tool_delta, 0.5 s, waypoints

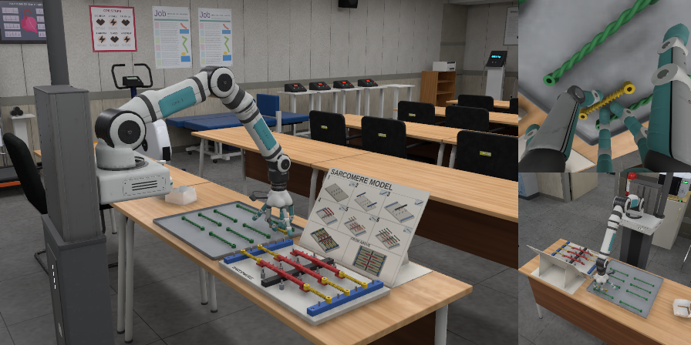R 68 665 1815, 0 100 0, 81 0 59, 19, tips 0 -18 146, 110 -35 132, 10 14 146, -10 14 146, -113 -36 129. Base. Camera 1404, 0 24 97, 100 1 0

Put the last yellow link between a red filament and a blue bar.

R500500500500500500489t500505500i504499496m497496500r503497500l500500500 B500500500
